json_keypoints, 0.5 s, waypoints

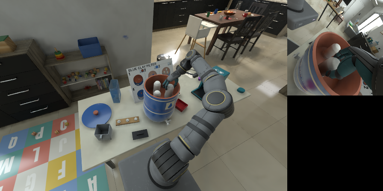R 410 -249 279, 0 0 -100, 18 98 0, 40, tips 13 13 104, 19 65 105, 3 64 105. Base. Head -25 48. Camera 11 124 779, 61 -28 -74, -42 -91 0
{"arm": {"points": [410.6, -248.5, 399.0, 404.7, -278.1, 279.1, 415.5, -219.6, 278.9], "thumb": [12.6, 12.5, 104.5], "index": [18.6, 64.9, 105.2], "middle": [3.2, 64.4, 105.0]}, "base": [0.0, 0.0, 0.000], "head": [-0.436, 0.838]}

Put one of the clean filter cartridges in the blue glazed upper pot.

{"arm": {"points": [409.5, -248.1, 388.8, 405.0, -270.6, 268.9, 413.2, -226.3, 268.8], "thumb": [14.9, 43.5, 95.5], "index": [17.0, 44.4, 100.2], "middle": [4.0, 53.0, 101.9]}, "base": [0.0, 0.1, 0.000]}
